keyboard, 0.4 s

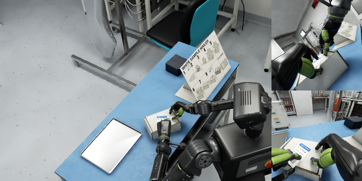R 59 1499 1170, -63 77 -13, -33 -11 94, 16, tips 16 25 125, 15 69 125, 7 43 74, -10 40 66, -21 39 59. L 27 1501 1103, 6 72 69, -7 69 -72, 18, tips 15 -23 125, 15 -68 126, 7 -44 74, -10 -40 66, -21 -39 59. Base. Camera 1593, -8 73 68, 99 11 0

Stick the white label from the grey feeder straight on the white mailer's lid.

R> z6 thumb -2 0 -1 L> r6 w1 x15 thumb 0 -3 0
